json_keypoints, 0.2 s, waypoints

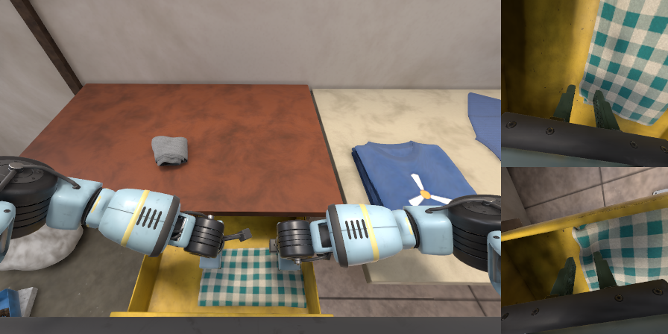R 405 -94 689, 24 -1 -97, -97 1 -24, 30. L 407 96 697, 24 1 -97, -97 2 -24, 30. Base. Head 0 50. Camera 174 0 1343, 64 0 -77, 0 -100 0
{"right": {"points": [376.2, -93.2, 805.8, 429.0, -94.2, 695.2, 380.2, -93.7, 683.3]}, "left": {"points": [378.3, 94.8, 813.1, 382.6, 96.1, 690.6, 431.3, 95.3, 702.6]}, "base": [0.0, 0.0, 0.000], "head": [-0.001, 0.872]}

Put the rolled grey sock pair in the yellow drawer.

{"right": {"points": [367.9, -93.2, 836.2, 419.1, -94.2, 724.8, 370.1, -93.7, 713.6]}, "left": {"points": [368.4, 94.8, 843.2, 372.6, 96.1, 720.6, 421.3, 95.3, 732.6]}, "base": [0.1, 0.0, 0.000], "head": [-0.005, 0.875]}
